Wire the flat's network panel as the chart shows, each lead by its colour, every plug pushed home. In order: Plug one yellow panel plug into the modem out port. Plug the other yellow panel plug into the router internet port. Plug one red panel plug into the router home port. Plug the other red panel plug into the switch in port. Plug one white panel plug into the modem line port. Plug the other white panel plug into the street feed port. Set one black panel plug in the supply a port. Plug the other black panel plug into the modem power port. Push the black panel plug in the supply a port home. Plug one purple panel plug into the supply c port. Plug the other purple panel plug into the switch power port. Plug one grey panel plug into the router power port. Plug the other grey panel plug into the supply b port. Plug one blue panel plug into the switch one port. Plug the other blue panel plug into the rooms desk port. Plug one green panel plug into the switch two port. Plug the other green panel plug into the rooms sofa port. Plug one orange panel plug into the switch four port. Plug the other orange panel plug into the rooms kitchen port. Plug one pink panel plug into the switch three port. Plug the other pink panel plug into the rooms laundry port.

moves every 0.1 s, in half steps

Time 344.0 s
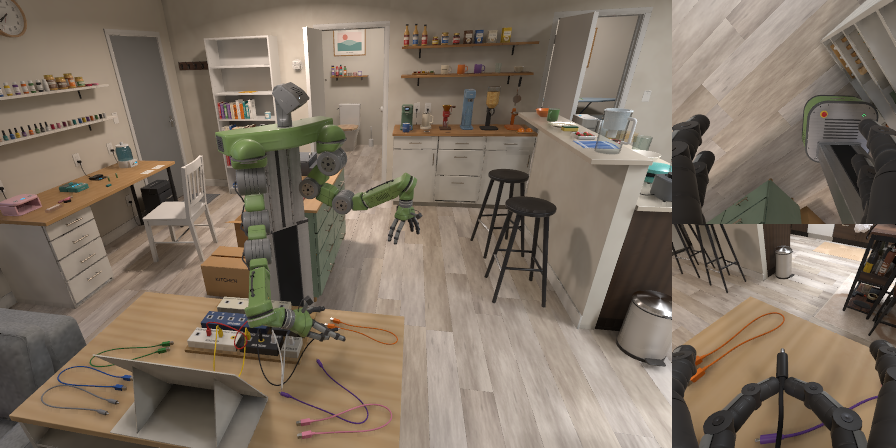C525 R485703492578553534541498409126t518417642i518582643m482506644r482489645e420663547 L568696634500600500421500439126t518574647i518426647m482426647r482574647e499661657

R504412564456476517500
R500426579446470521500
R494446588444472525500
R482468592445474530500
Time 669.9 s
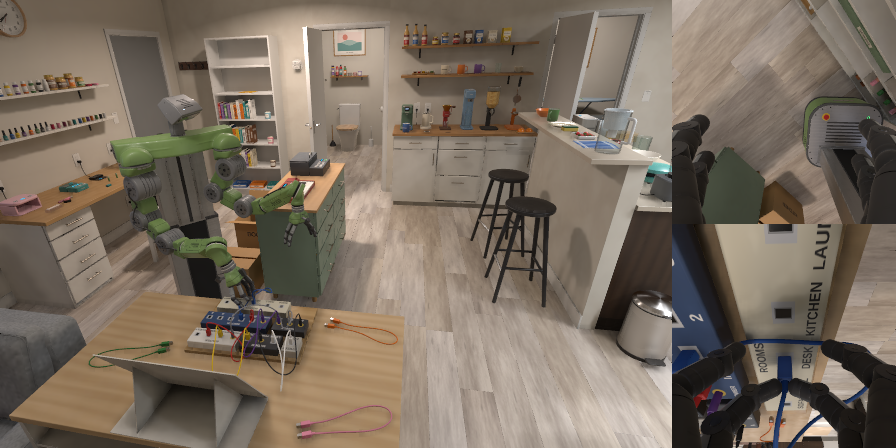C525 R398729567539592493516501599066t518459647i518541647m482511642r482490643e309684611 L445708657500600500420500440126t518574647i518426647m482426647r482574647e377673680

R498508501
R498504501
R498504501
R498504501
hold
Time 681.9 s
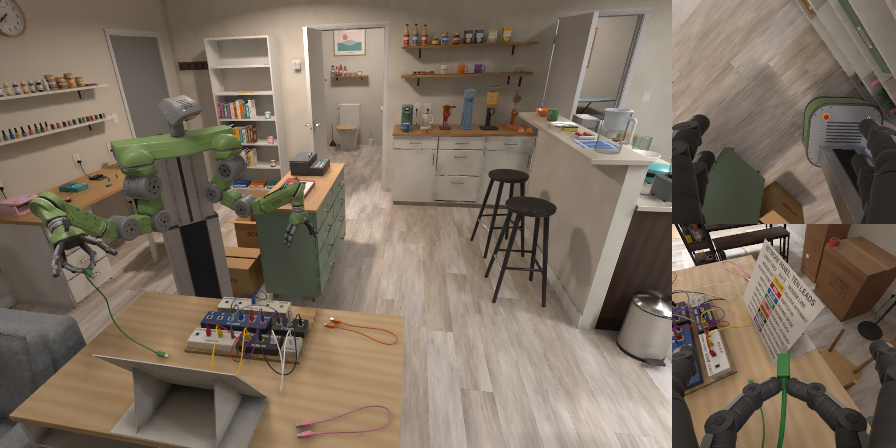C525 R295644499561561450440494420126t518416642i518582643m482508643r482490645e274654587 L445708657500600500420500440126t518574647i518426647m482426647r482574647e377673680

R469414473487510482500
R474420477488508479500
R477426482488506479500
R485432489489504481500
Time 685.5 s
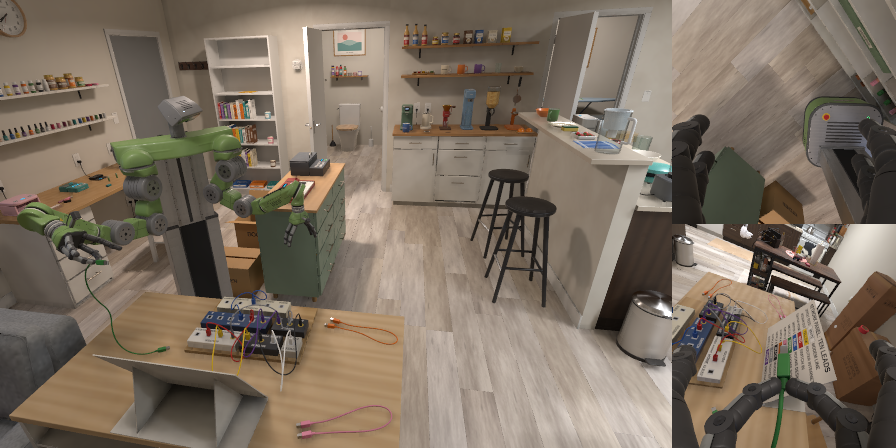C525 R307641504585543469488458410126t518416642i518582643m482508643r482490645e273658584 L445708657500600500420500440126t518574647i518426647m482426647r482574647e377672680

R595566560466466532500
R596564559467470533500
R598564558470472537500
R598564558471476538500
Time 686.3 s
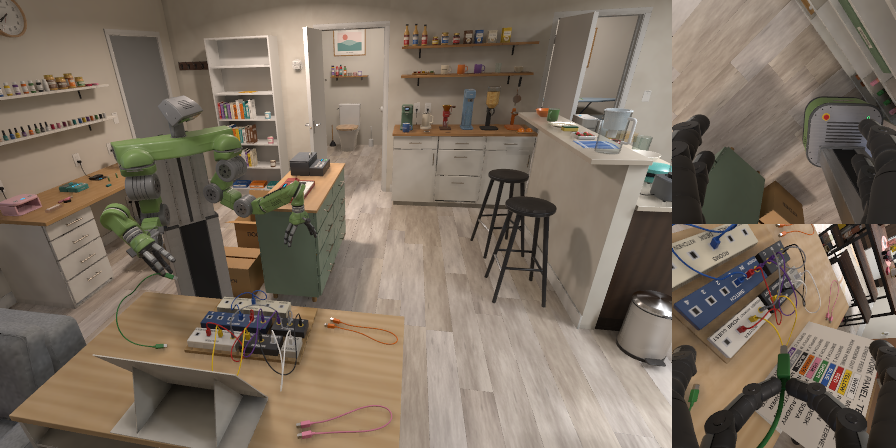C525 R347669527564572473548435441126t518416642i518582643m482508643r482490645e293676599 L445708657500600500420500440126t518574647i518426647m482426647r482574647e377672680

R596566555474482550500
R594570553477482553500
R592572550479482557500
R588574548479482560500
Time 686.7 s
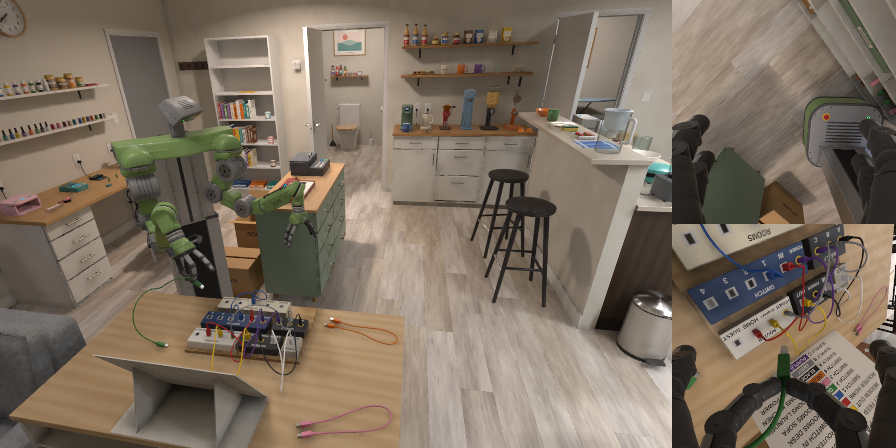C525 R365684538538586466577450459126t518416642i518582643m482508643r482490645e304681603 L445708657500600500420500440126t518574647i518426647m482426647r482574647e377672680

R580570543480480561500
R570568539484480563500e579502507
R559566534485480562500
R551568530488482558500
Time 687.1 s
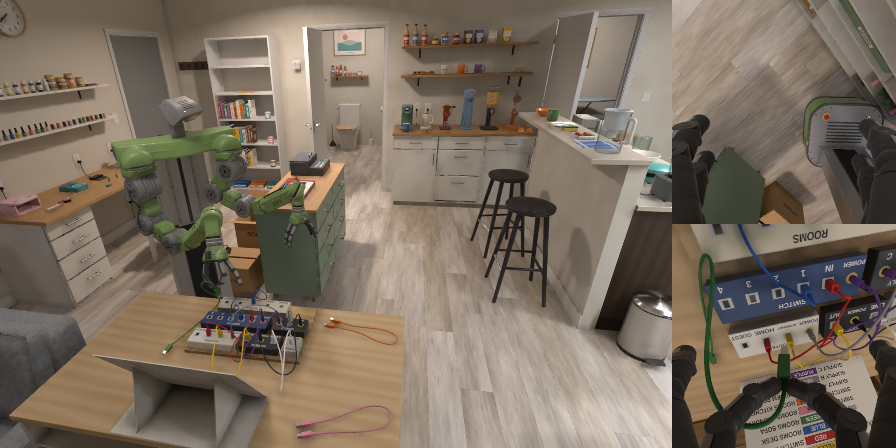C525 R380699545503590457596486476126t518416642i518582643m482508643r482490645e320681605 L445708657500600500420500440126t518574647i518426647m482426647r482574647e377673680

R538578522492488537500
R523588515
R507584507
R498570501
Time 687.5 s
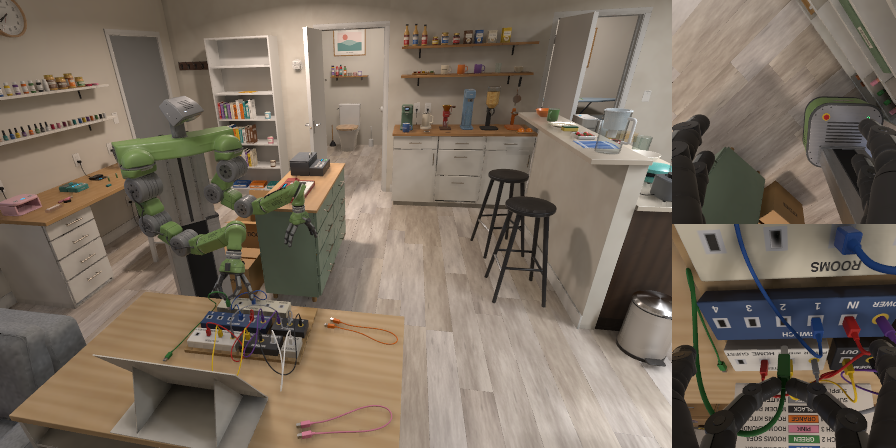C525 R385716549489588454598502481126t518417642i518582643m482508643r482490645e325684608 L445708657500600500420500440126t518574647i518426647m482426647r482574647e377672681

R497550500
R497536500
R498518501
R498506501
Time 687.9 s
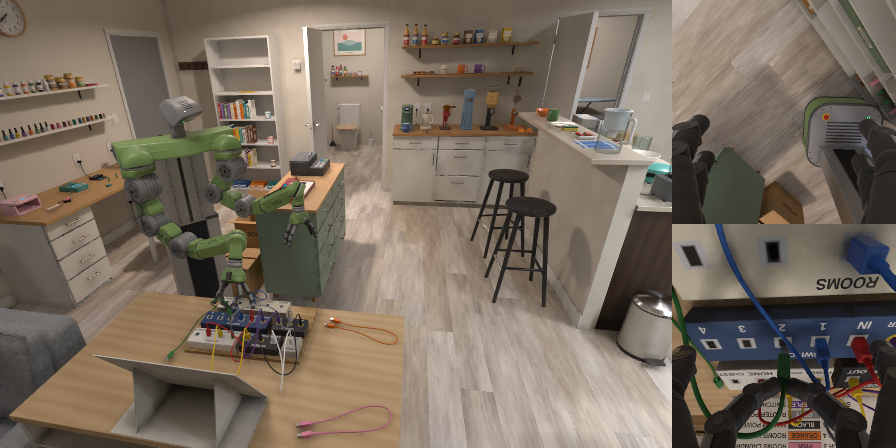C525 R385724549490588454598501482126t518416642i518582643m482508643r482490645e323687608 L445708657500600500420500440126t518574647i518426647m482426647r482574647e377672681

hold
hold
hold
hold
R496500498
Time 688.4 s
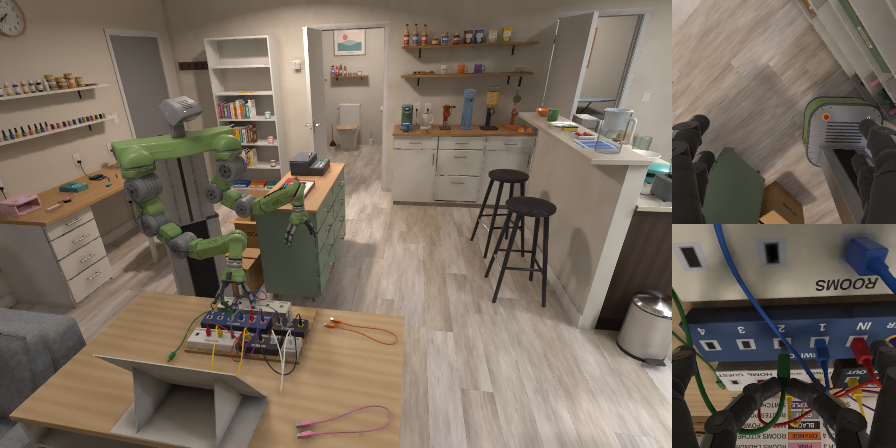C525 R385724549490588454598501482126t518416642i518582643m482508643r482490645e323687608 L445708657500600500420500440126t518574647i518426647m482426647r482574647e377672681

R495500496
hold
hold
hold
R497500500504498499500
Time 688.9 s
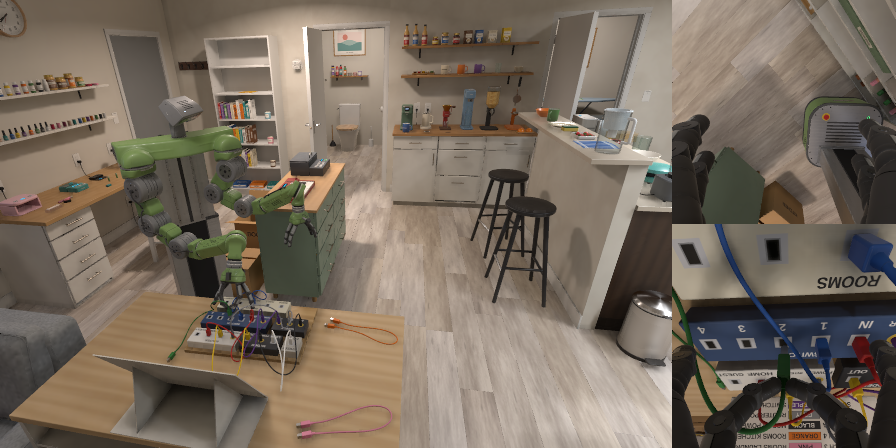C525 R385724548490588454598501482126t518416642i518582643m482508643r482490645e323687608 L445708657500600500420500440126t518574647i518426647m482426647r482574647e377672681

R496500501510496500500
R494500499512496499500
R496500498512496499500
R497504500
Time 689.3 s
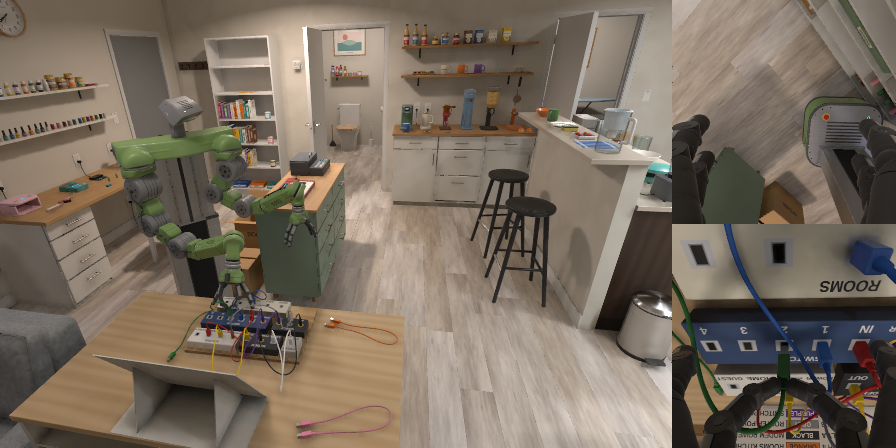C525 R385724548492591460599502484126t518416642i518582643m482508643r482490645e323686607 L445708657500600500420500440126t518574647i518426647m482426647r482574647e377672681

R497506500
R497508500
R497508500
R498508501
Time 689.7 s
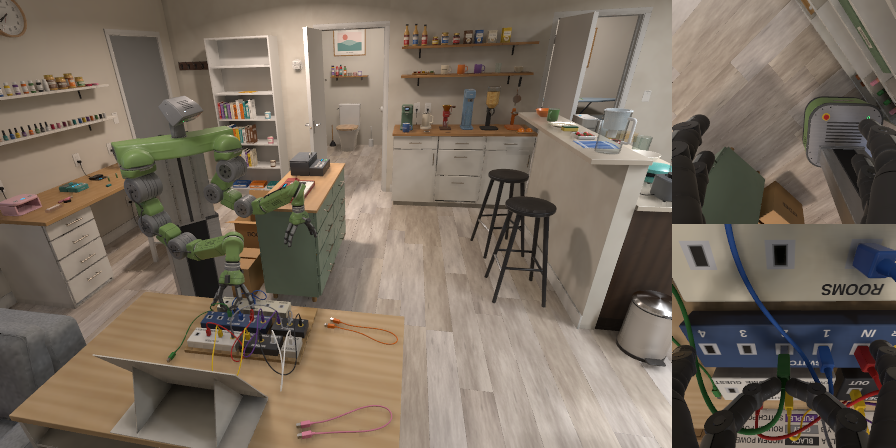C525 R385726548492592461599502485126t518416642i518582643m482508643r482490645e323687606 L445708657500600500420500440126t518574647i518426647m482426647r482574647e377672681

R498510501
R498510501
R497512500
R497512500
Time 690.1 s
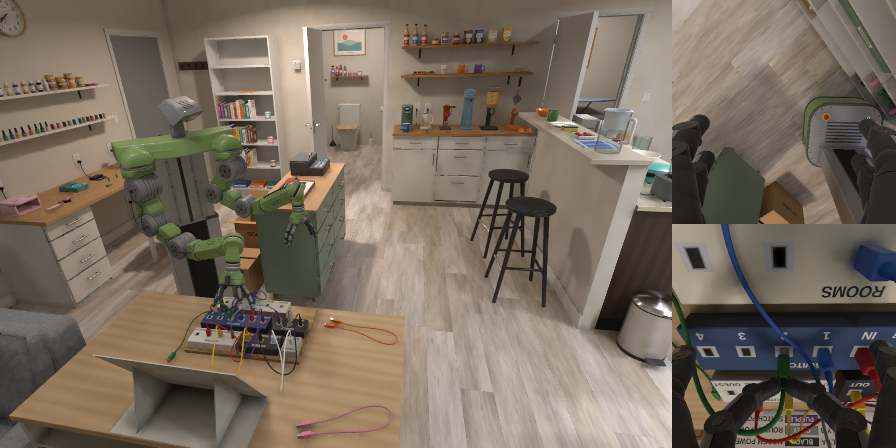C525 R385727548492592461599502485126t518416642i518582643m482508643r482490645e323687607 L445708657500600500420500440126t518574647i518426647m482426647r482574647e377672680

hold
hold
hold
R497510500
R497514500
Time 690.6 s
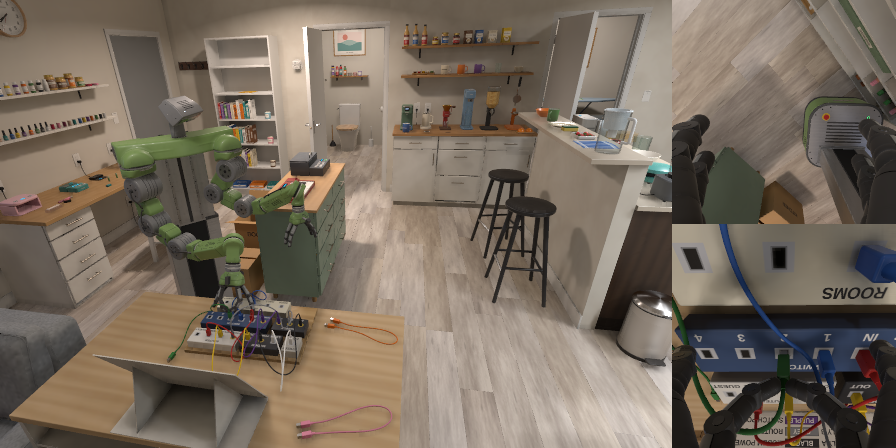C525 R385727548493592461599502485126t518417642i518582643m482508643r482490645e322687607 L445708657500600500420500440126t518574647i518426647m482426647r482574647e377672680

R498518501
R498520501
R497522500
R497526500
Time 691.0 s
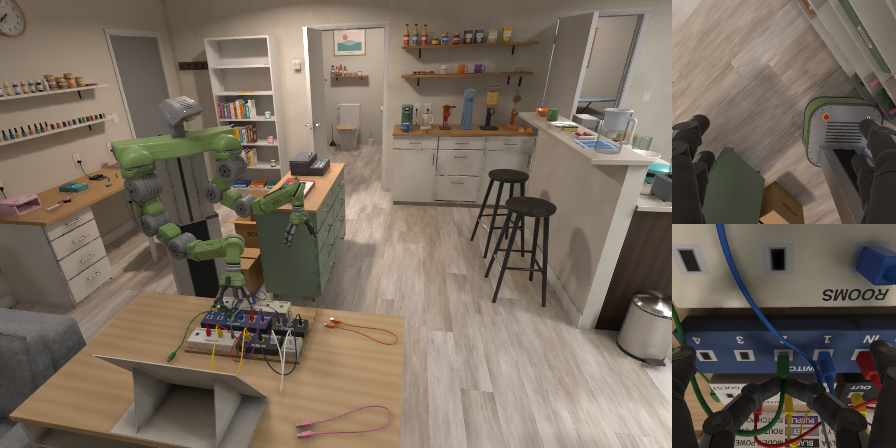C525 R385728548493591460599501485126t518416642i518582643m482508642r482490644e322688607 L445708657500600500420500440126t518574647i518426647m482426647r482574647e377672680

R497528500
R497526500
R496530501
R496532501
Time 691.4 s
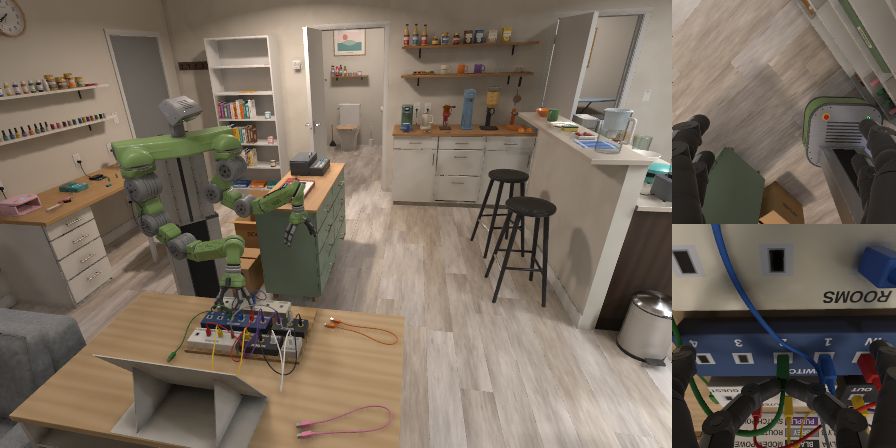C525 R385729548493591459599501485126t518416642i518582643m482508642r482490644e322688607 L445708657500600500420500440126t518574647i518426647m482426647r482574647e377672680

hold
R498532501
hold
hold
R497524502
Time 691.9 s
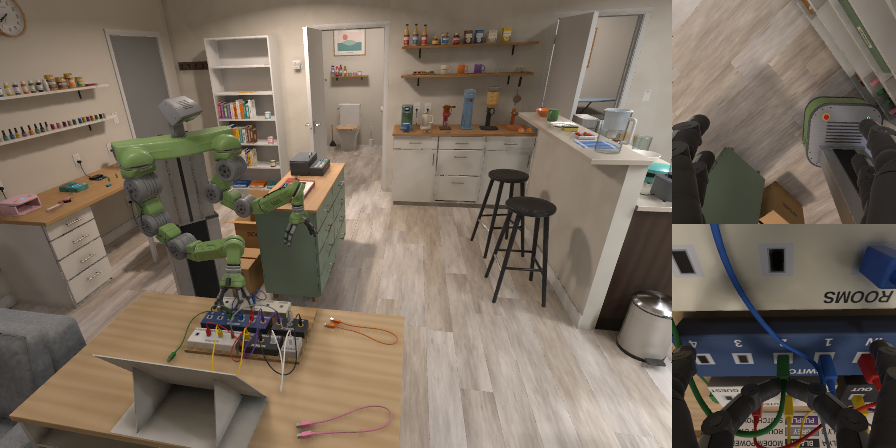C525 R385729548493591459599501485126t518416642i518582643m482508642r482490643e322688607 L445708657500600500420500440126t518574647i518426647m482426647r482574647e377673680

R497518502
R497510502
R497504502
hold
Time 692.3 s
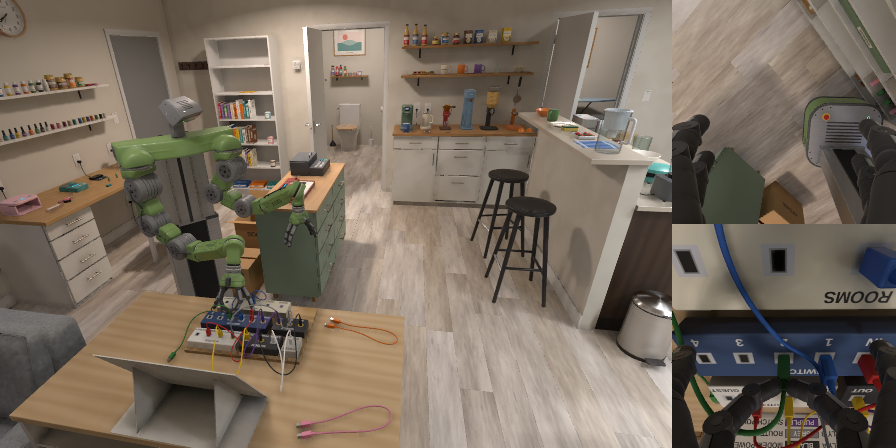C525 R385729548492591460599502485126t518416642i518582643m482509642r482490644e322688607 L445708657500600500420500440126t518574647i518426647m482426647r482574647e377673680

hold
Rt500503502m500506500r500495500
Rt500499500m500513498r500487498
R498504501t500499500m500512497r500488497
Rm500514500r500488499
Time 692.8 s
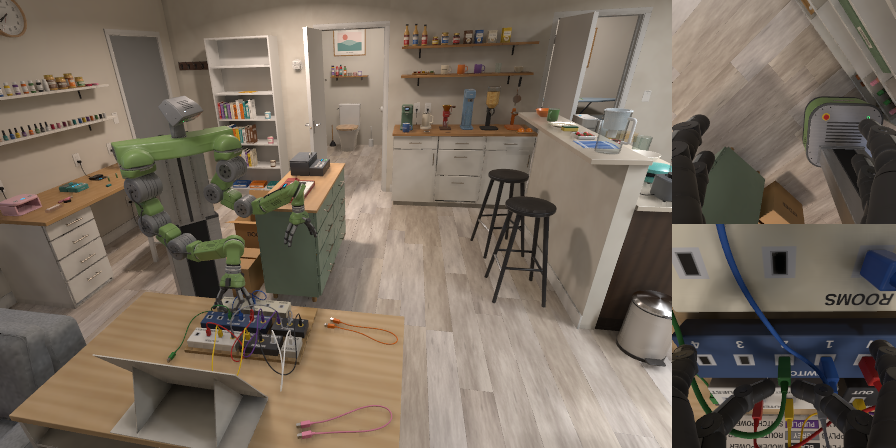C525 R385730549492592461599502485126t518416643i518582643m482515639r482482642e322688607 L445708657500600500420500440126t518574647i518426647m482426647r482574647e377672680

Rm500506505r500497503
Rm500500505r500502504
Rm500497505r500505504
Rm500499504
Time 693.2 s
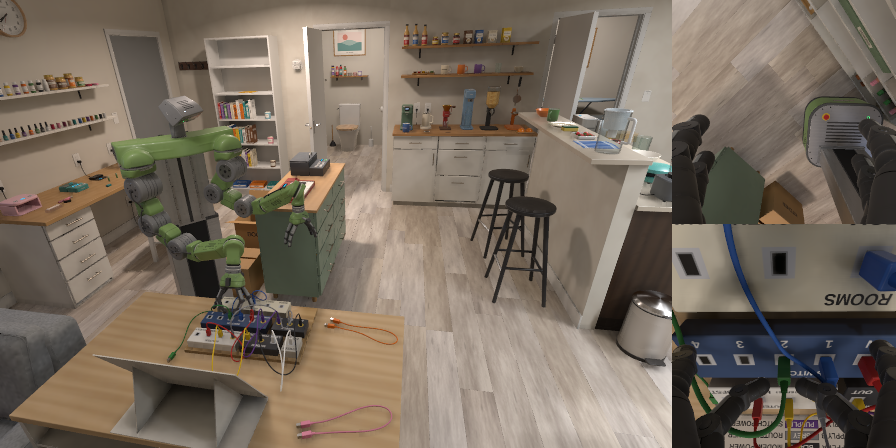C525 R385729549493592461599502485126t518416643i518582643m482517644r482479646e322688607 L445708657500600500420500440126t518574647i518426647m482426647r482574647e377672680

Rt500501500
hold
Rr500501500
hold
R498500501
R499486506t500499500
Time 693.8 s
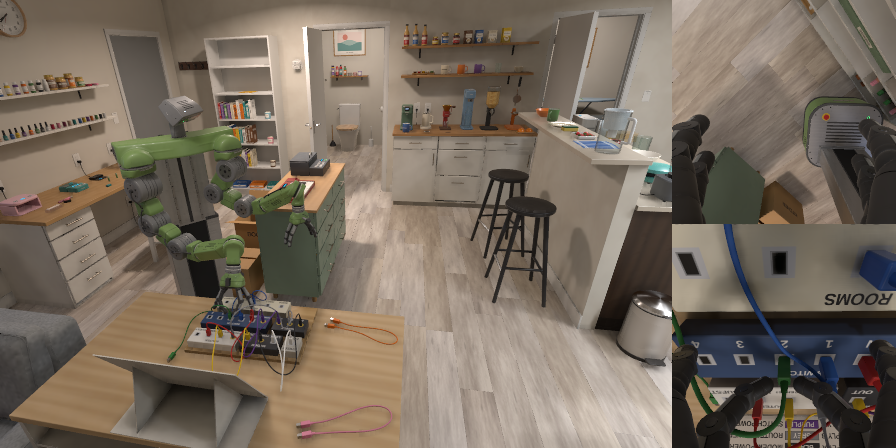C525 R385729549492592461599502485126t518418643i518582643m482516646r482482647e322688607 L445708657500600500420500440126t518574647i518426647m482426647r482574647e377672680

R500466514
R503442525
R504422534
R507400541
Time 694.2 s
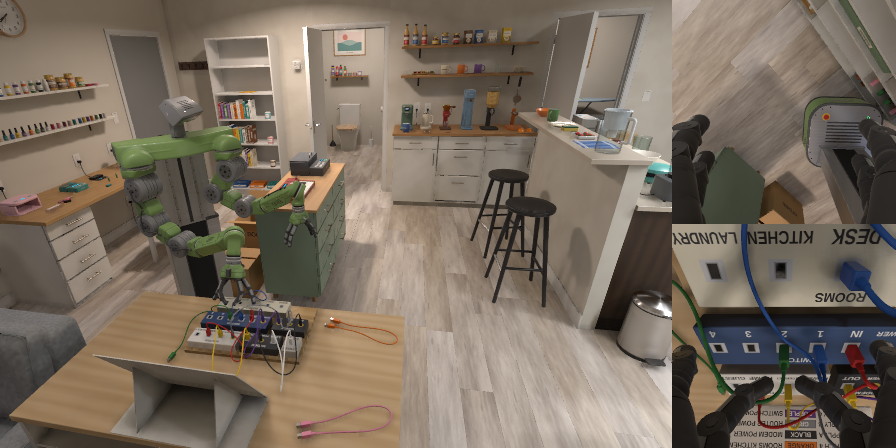C525 R386719553492592461599502485126t518416643i518582643m482518647r482482647e323684608 L445708657500600500420500440126t518574647i518426647m482426647r482574647e377672680

R507390544498504494500
R501396536493514473500
R492408523488524449500
R479410508492532437500
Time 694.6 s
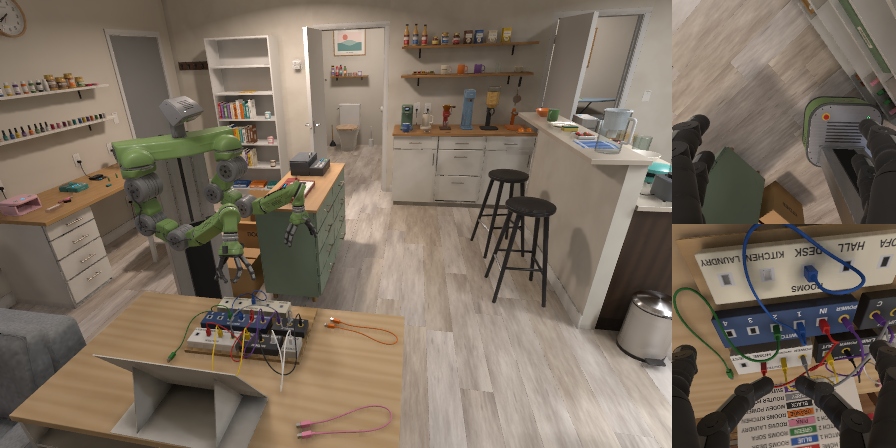C525 R387698560506590457596483477126t518416643i518582643m482518647r482482647e320679612 L445708657500600500420500440126t518574647i518426647m482426647r482574647e377672681

R470406497498536435500
R463410482507540438500
R457422471516544444500
R452440461524548451500
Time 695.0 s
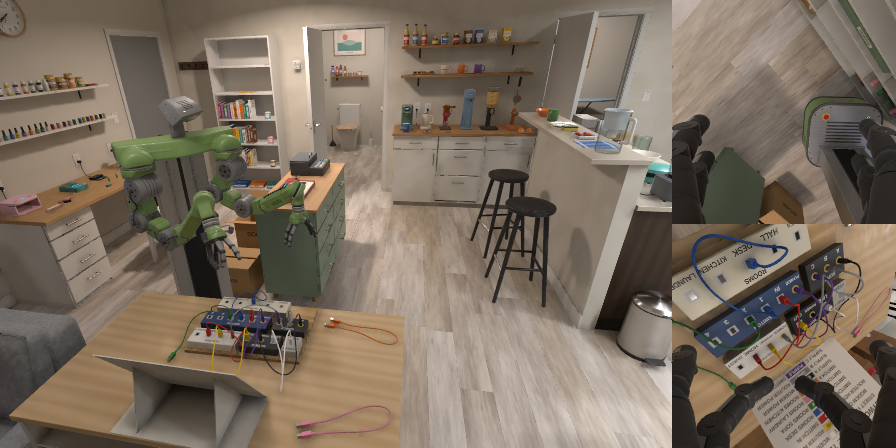C525 R381680557532583455570447451126t518416643i518582643m482518647r482482647e310679612 L445708657500600500420500440126t518574647i518426647m482426647r482574647e377672680

R449458450529554457500
R446478442532558462500
R446492435532560470500
R447508432533562474500e489488474 Le500498500
